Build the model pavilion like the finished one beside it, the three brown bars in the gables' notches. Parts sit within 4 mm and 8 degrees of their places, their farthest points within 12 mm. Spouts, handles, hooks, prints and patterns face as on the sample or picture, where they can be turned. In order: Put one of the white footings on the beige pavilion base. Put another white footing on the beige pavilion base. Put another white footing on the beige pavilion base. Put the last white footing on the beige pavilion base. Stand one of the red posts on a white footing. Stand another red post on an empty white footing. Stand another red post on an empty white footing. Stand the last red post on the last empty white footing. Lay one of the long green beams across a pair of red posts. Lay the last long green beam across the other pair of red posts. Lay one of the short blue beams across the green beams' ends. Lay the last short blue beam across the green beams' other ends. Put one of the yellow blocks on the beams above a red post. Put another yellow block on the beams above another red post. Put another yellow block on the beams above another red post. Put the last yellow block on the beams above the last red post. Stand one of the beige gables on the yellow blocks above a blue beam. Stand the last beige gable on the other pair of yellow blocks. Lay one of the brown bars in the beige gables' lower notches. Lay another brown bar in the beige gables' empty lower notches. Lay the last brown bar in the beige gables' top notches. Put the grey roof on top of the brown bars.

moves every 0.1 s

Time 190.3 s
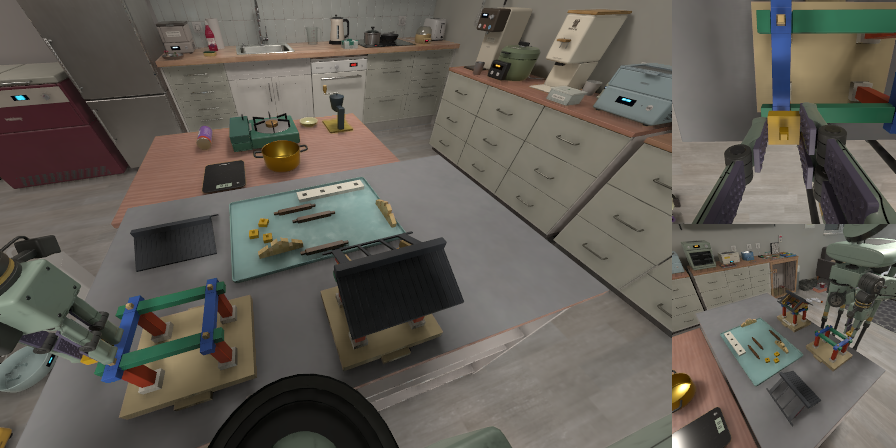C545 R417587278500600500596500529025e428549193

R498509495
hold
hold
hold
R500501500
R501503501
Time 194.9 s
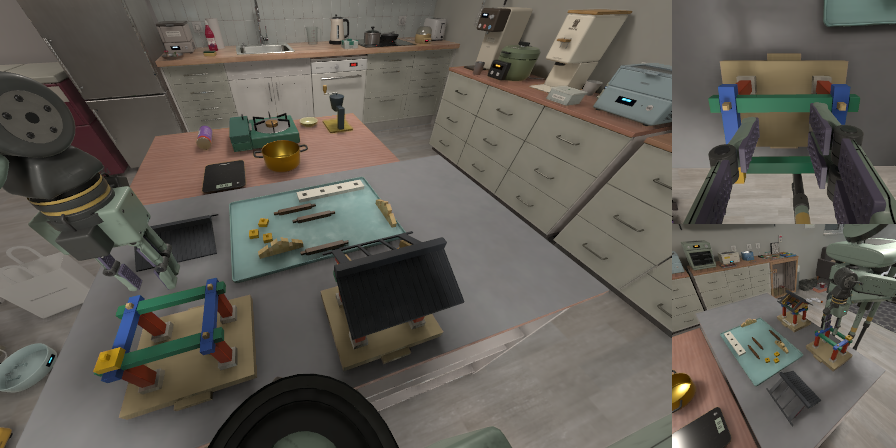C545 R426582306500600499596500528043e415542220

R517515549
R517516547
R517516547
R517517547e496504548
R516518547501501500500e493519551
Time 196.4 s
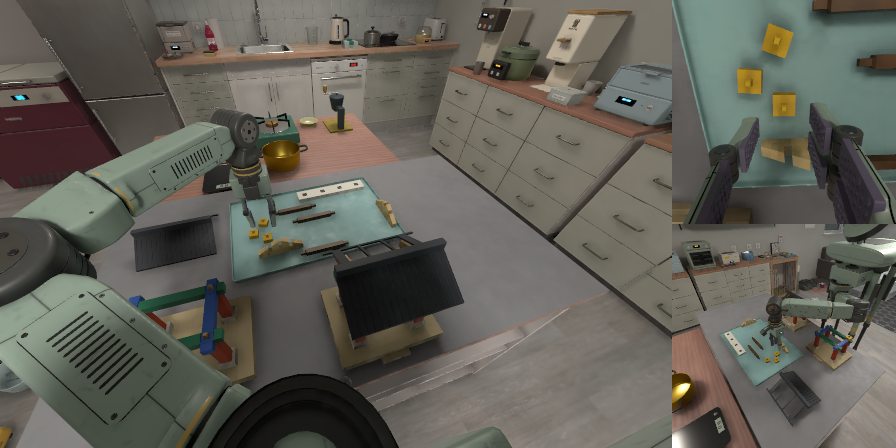C545 R449613369500600499596500528043e416554286

R500503500
hold
hold
R499509500
R500518500
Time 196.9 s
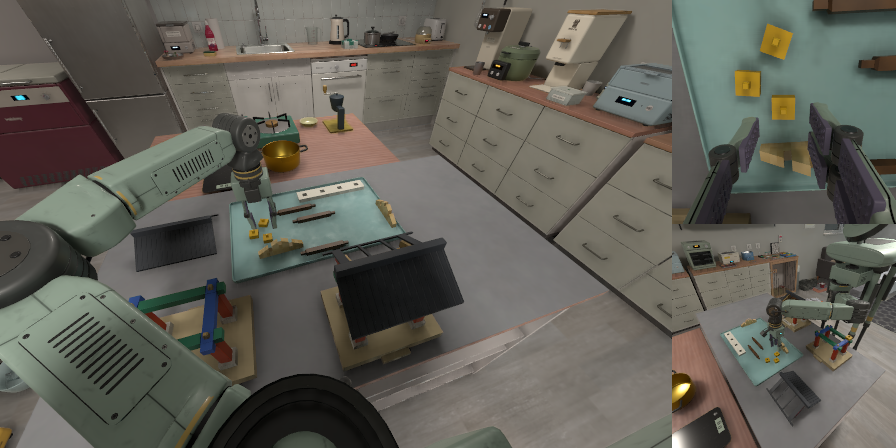C545 R449615370500600500596500528043e416555286

R500524500
R500526500
R500522500
R500516500500499500475
R500509500
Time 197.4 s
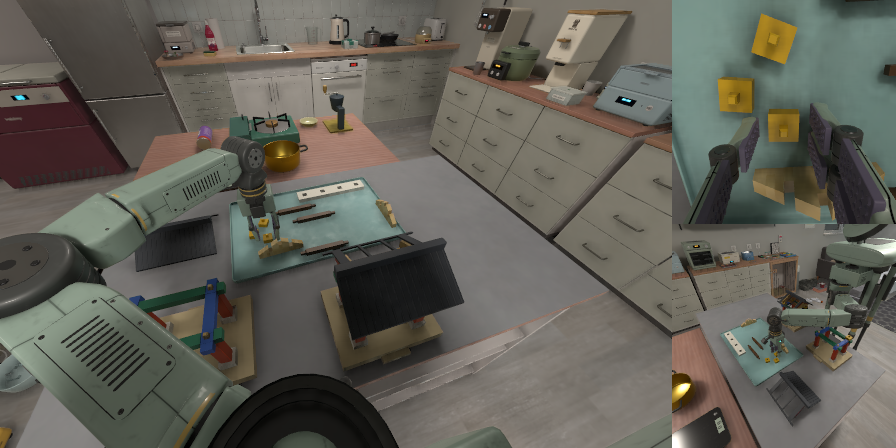C545 R449627369500600499596500528043e415561286

hold
R500501500
hold
hold
hold
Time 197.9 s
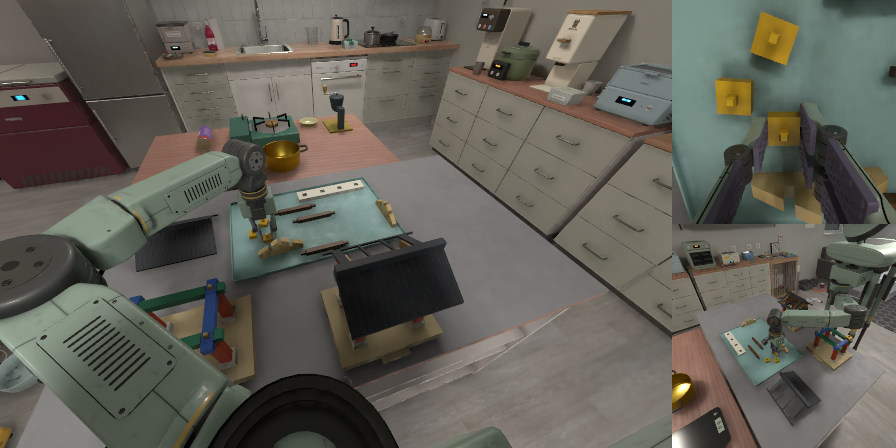C545 R449628370500600499596500529026e415561286

hold
R500488500
R499475498
R496465493
R492460486
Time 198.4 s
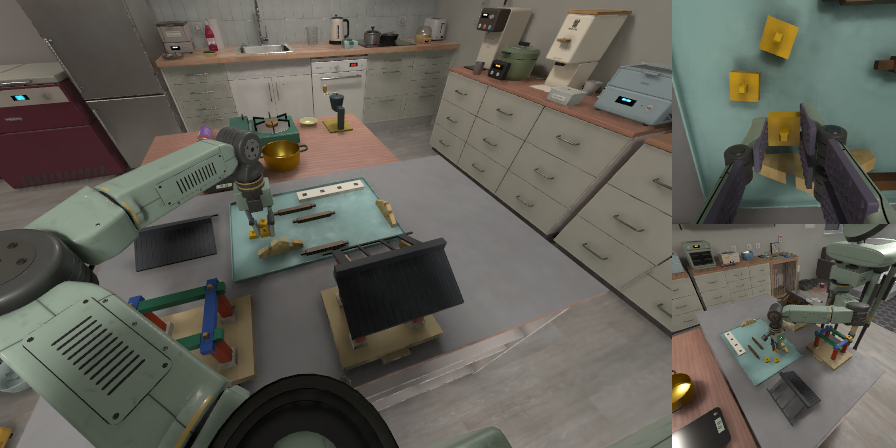C545 R448618368500600500596500529026e415556284

R486460475
R481463466
R477468460
R476472457
R476476457
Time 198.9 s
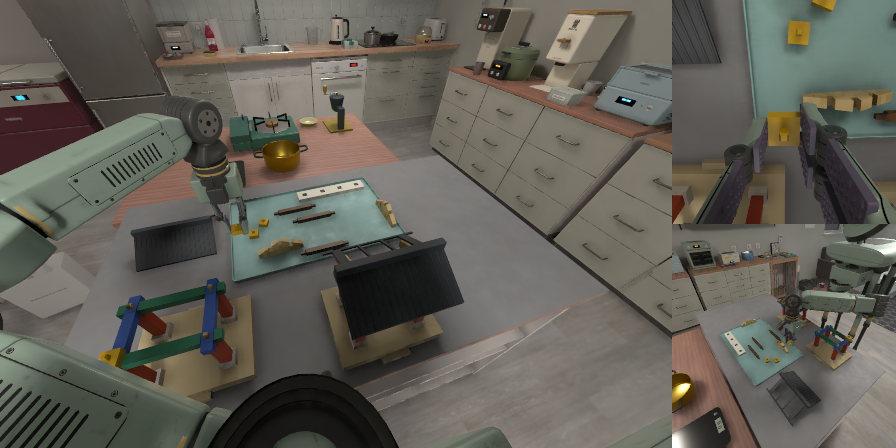C545 R438599350500600500596500528026e411547264

R474478454e495496453
R474480454e496501453
R474482454e499501453
R474484454
R473485452
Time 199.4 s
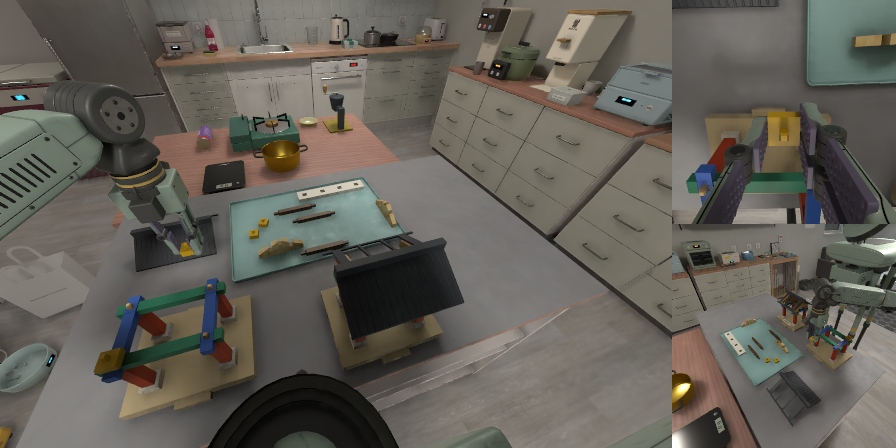C545 R425589327500600500596500528026e410546238

R473487453
R474489455
R478495461
R482502467e510501468
R488509479e511494477
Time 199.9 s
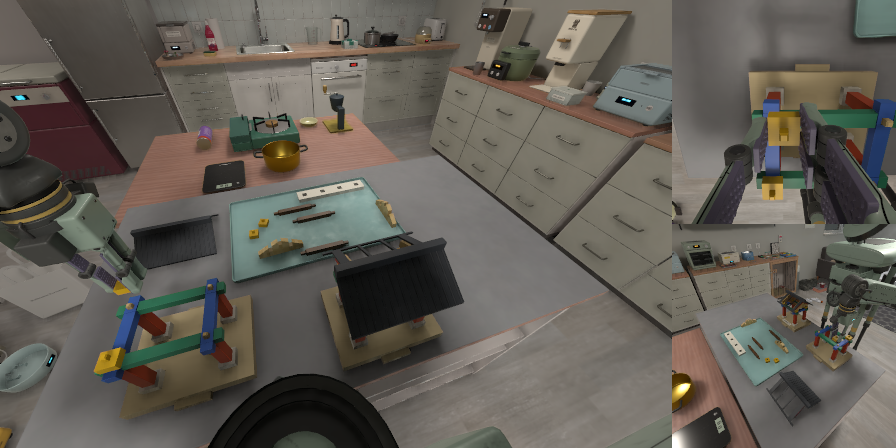C545 R411584302500600500596500529026e414549216

R494514490e507496486
R498510497
R499503499
hold
R500500500
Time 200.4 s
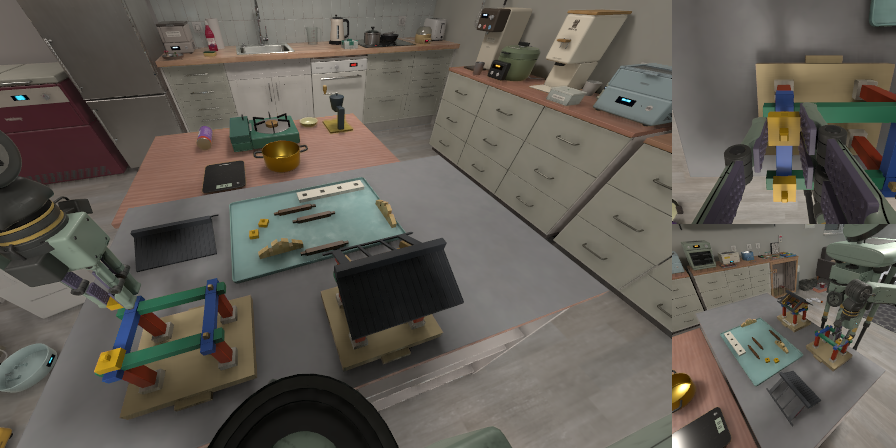C545 R410588299500600499596500529026e416548212

hold
R500502500
R500504500
R500506500
R500506500
R500505500
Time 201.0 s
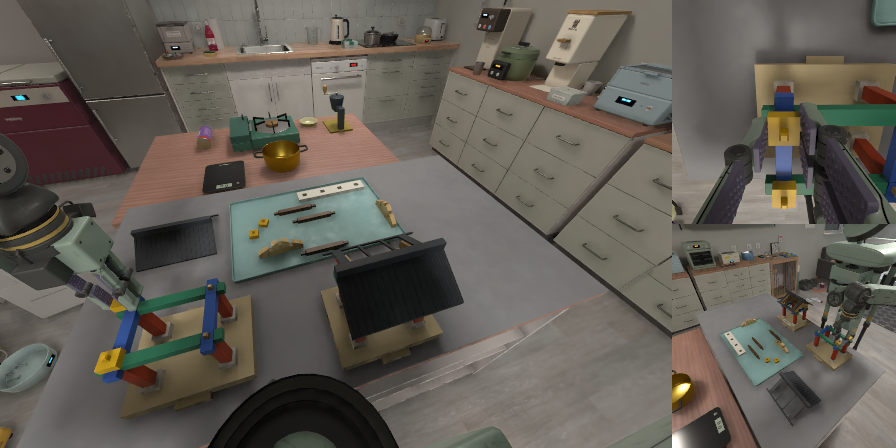C545 R410590299500600499596500528026e416549212

R500505500
R500505500
R500505500
R500505500
R500506500
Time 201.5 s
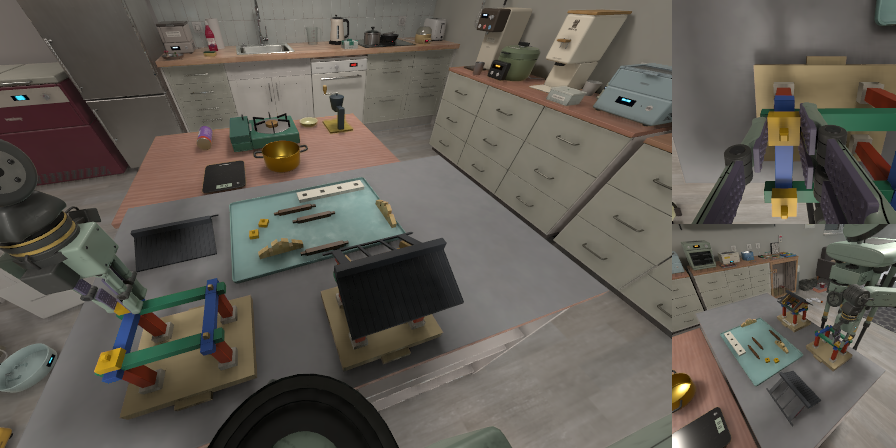C545 R410593300500600499596500529026e415550212

R500506500
R500506500
R500508500
R500510500
R500512500
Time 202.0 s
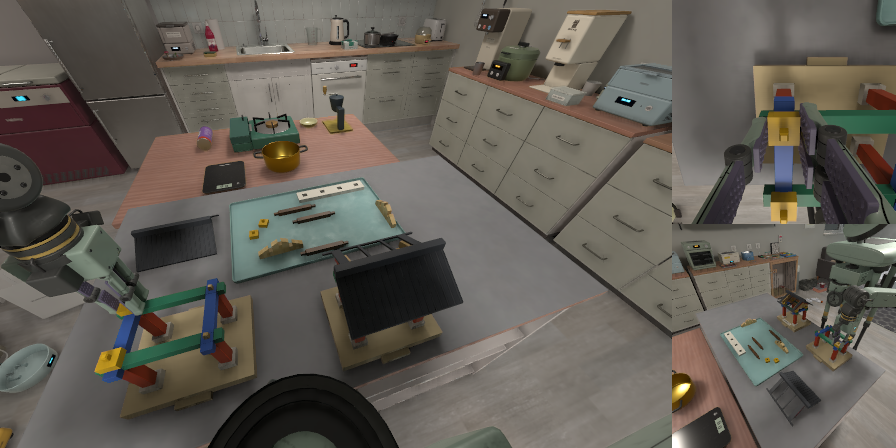C545 R410594300500600500596500529026e415551212

R499501501500500500500
hold
hold
hold
R500501500
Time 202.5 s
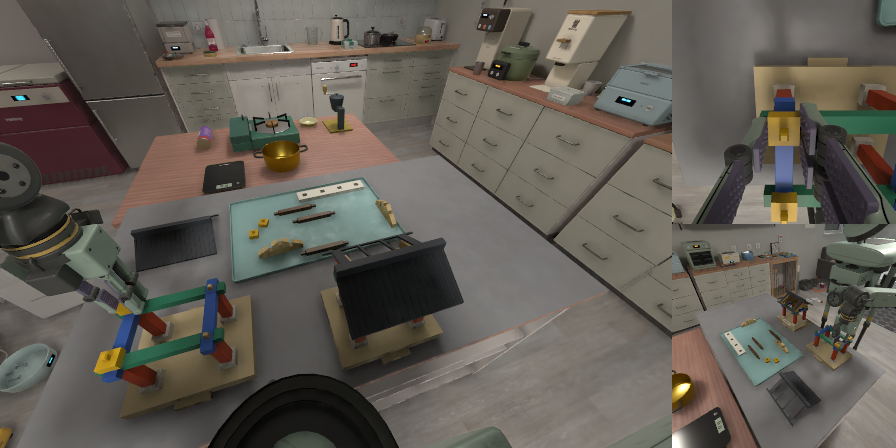C545 R410594300500600500596500529026e415551212

hold
R500501500500500499500
R500503500
R500505500
R500506500499500500500
hold
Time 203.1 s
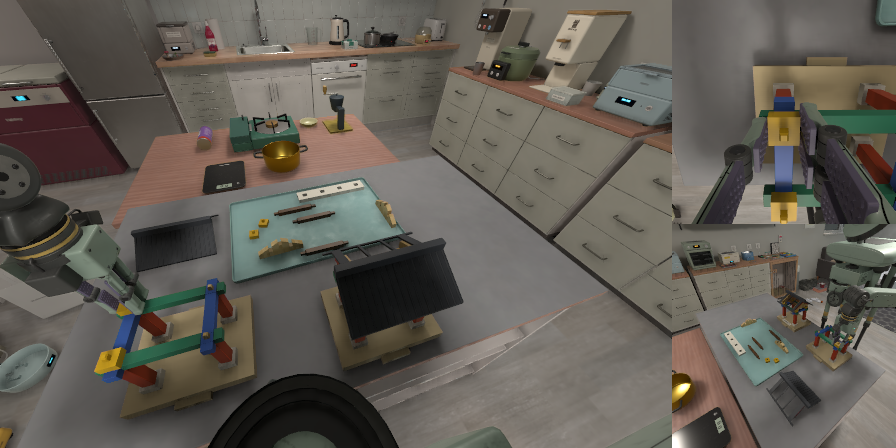C545 R410594300500600499596500529026e415551212

hold
R500503500500500499510
R500501500500500499511
R500500500500500500500
hold
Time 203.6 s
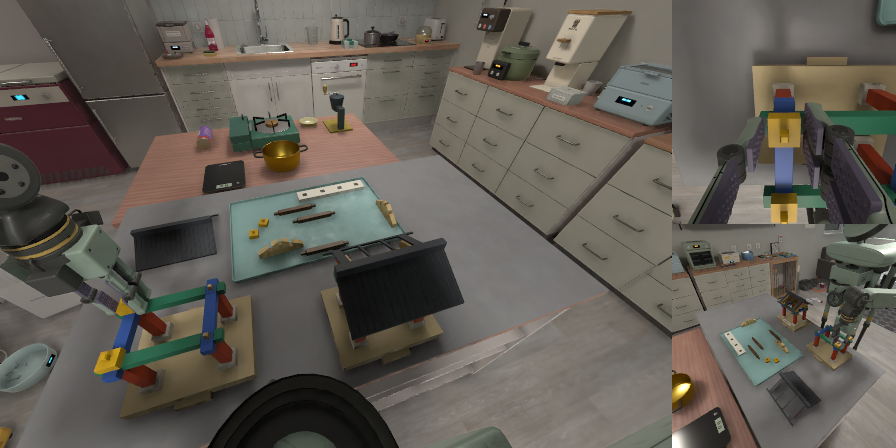C545 R410594300501600499596499529034e415551212

hold
R500498500
R500488500
R500477502
R503469509
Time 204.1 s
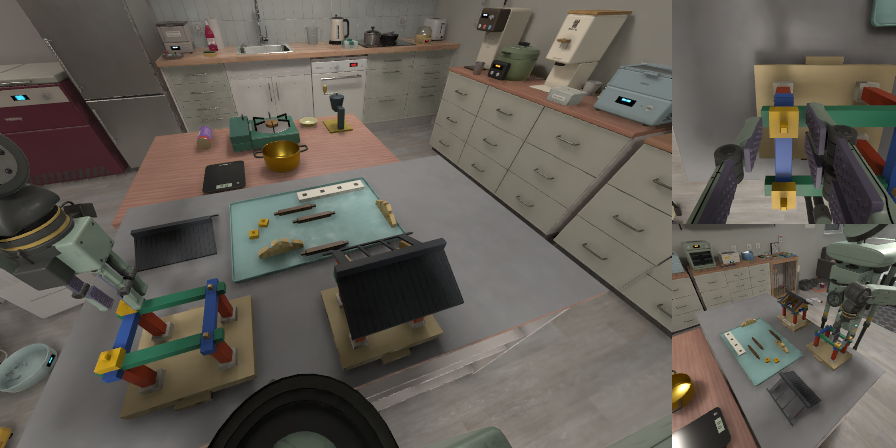C545 R410589300500600499596500529037e416548213

R507469519
R513481534500501500500
R517497545500502500505e489495545
R519508551e487502549
R519514551500501500500
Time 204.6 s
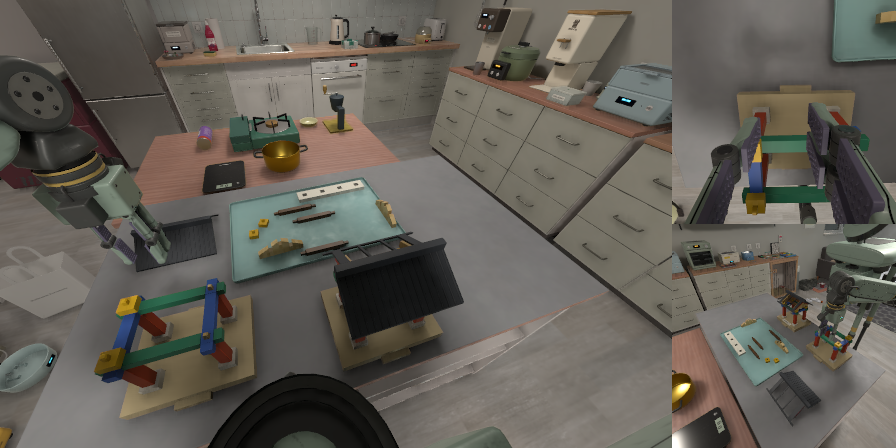C545 R416581316500600499596500527040e412543232

R519518550500501500500
R519520550501502500500
R518521548
R518522548501502500500
R518524548
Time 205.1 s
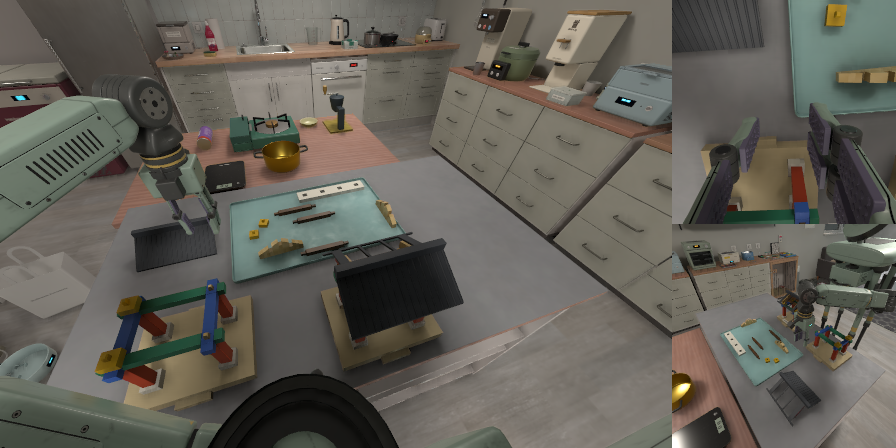C545 R427592346501600498597500524042e411545259

R518525547501501500500
R517526546501501500500
R515526542
R513527535501501501500
R510526526
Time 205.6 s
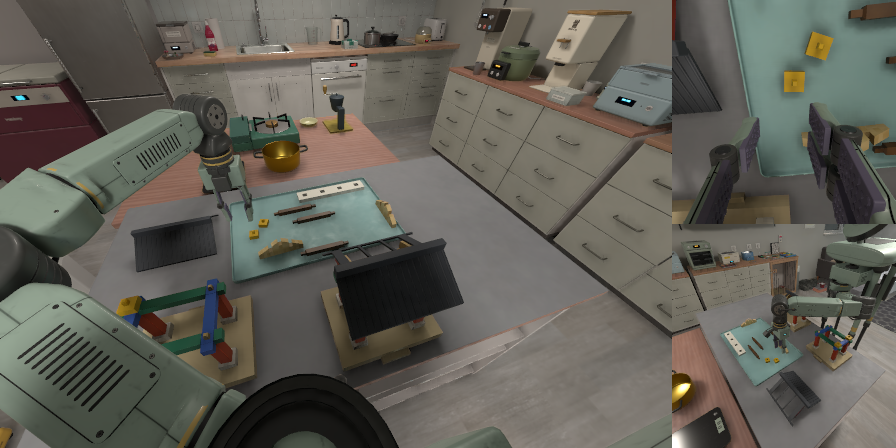C545 R435604367501600498597499523042e415551282

R506523515
R502519507
R500512502
hold
R499500500
